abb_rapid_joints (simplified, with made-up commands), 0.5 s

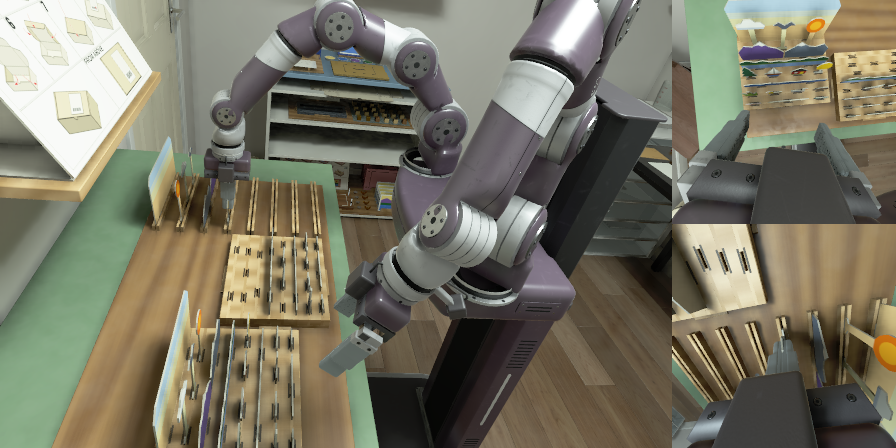R joints -3 36 23 81 0 39 -88, 508 -168 80, 0 0 -100, 100 2 0, 1. L joints 47 -13 27 134 54 29 -108, 302 318 204, 44 -11 -89, -24 -97 0, 94. Torso joints 711. Base. Camera 399 721 675, -13 -80 -58, -99 7 13
T_ROB_R: MoveAbsJ [-2.8,36.5,23.4,80.8,-0.2,39.2,-88.1], v10, fine, tool0;
T_ROB_R: g_MoveTo 1.4;
T_ROB_L: MoveAbsJ [46.9,-13.0,26.8,134.1,54.0,29.2,-108.4], v10, fine, tool0;
T_ROB_L: g_MoveTo 94.0;
Set_torso [711.2];
Set_base [0.0,0.0,0.0];

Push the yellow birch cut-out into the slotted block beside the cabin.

T_ROB_R: MoveAbsJ [-9.4,19.0,25.0,95.4,-0.2,40.6,-81.5], v200, fine, tool0;
T_ROB_R: g_MoveTo 0.0;
